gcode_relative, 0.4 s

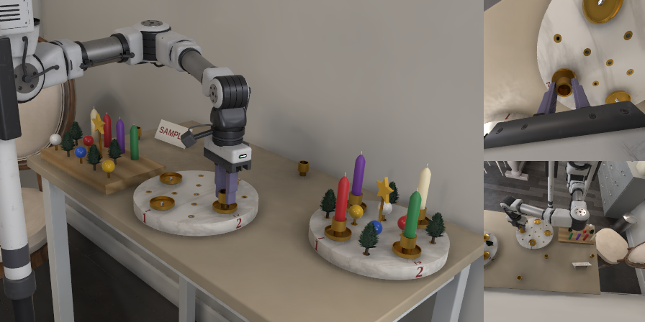R 470 -386 65, 0 -1 -100, 33 94 -1, 28. Base. Camera -397 -1040 575, 76 54 -37, 59 -80 5

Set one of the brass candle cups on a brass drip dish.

G91 G1 X-0.1 Y-0.5 Z-0.1 A0.1 B-0.7 C-46.8 S0.1
